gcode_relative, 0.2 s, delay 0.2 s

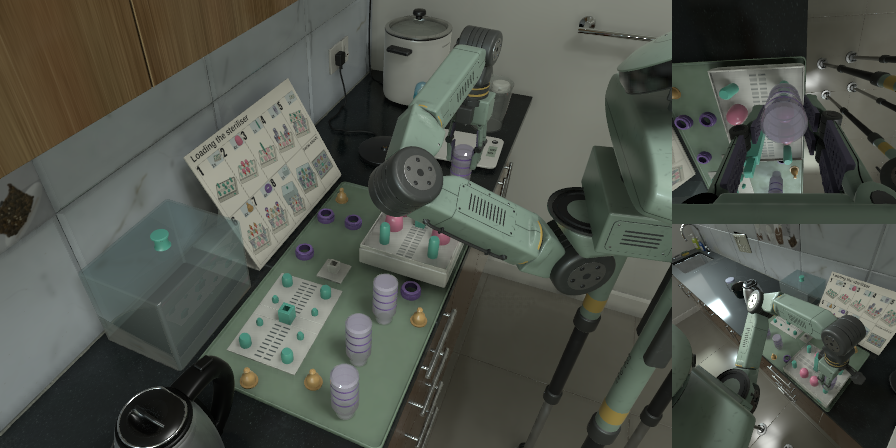R 440 -251 1068, 0 0 -100, -97 26 0, 44. Base. Camera 461 786 1701, 20 -75 -64, -97 -24 -2

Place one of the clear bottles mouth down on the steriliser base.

G91 G1 X-0.1 Y0.3 Z-17.1 A0.0 B0.0 C0.0 S40.1
